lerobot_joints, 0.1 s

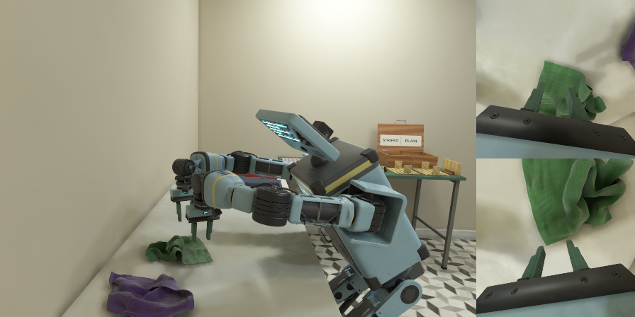R joints 130 20 -93 61 -76 90 -67, 642 -137 93, -5 13 -99, 95 30 -1, 42. L joints 134 20 -96 81 -79 82 -11, 583 59 93, 5 -12 -99, 95 31 1, 42. Torso joints 310. Base. Camera 599 1206 597, -12 -98 -19, -99 12 3
{"right_j1.pos": 130.4, "right_j2.pos": 20.3, "right_j3.pos": -93.2, "right_j4.pos": 60.8, "right_j5.pos": -76.3, "right_j6.pos": 90.1, "right_j7.pos": -66.9, "right_grip.pos": 39, "left_j1.pos": 134.0, "left_j2.pos": 19.9, "left_j3.pos": -96.3, "left_j4.pos": 81.4, "left_j5.pos": -78.8, "left_j6.pos": 81.9, "left_j7.pos": -11.5, "left_grip.pos": 38, "t1.pos": 310.4, "forward.pos": 0.0, "left.pos": 0.0, "turn_left.pos": 0.0}

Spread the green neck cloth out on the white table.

{"right_j1.pos": 130.3, "right_j2.pos": 20.5, "right_j3.pos": -93.2, "right_j4.pos": 61.0, "right_j5.pos": -76.5, "right_j6.pos": 90.0, "right_j7.pos": -66.9, "right_grip.pos": 39, "left_j1.pos": 133.9, "left_j2.pos": 19.9, "left_j3.pos": -96.3, "left_j4.pos": 81.5, "left_j5.pos": -78.8, "left_j6.pos": 81.8, "left_j7.pos": -11.5, "left_grip.pos": 38, "t1.pos": 310.4, "forward.pos": 0.0, "left.pos": -0.2, "turn_left.pos": 0.0}
